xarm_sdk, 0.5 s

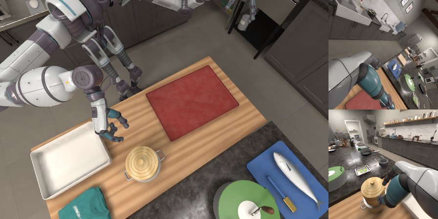R 654 -481 331, 54 15 -83, 32 -95 3, 21, tips 21 29 153, 23 86 155, 9 54 93. L 752 321 430, 31 -90 -32, -87 -40 29, 119, tips 21 14 152, 30 -130 154, 6 -130 154. Base. Camera 897 -517 996, -23 31 -92, 81 59 0
right.set_servo_cartesian([654.1, -480.6, 331.1, 177.7, -33.9, 20.1])
right.set_gripper_position(148)
right.move_thumb(21.3, 29.3, 152.9)
right.move_index(22.7, 86.5, 155.0)
right.move_middle(8.8, 54.3, 92.6)
left.set_servo_cartesian([752.2, 321.2, 429.7, 137.1, -64.4, -25.0])
left.set_gripper_position(850)
left.move_thumb(21.4, 13.5, 151.9)
left.move_index(29.9, -129.6, 153.6)
left.move_middle(5.8, -130.1, 154.5)
base.move(0.0, 0.0, 0.0)

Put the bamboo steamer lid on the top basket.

finish()
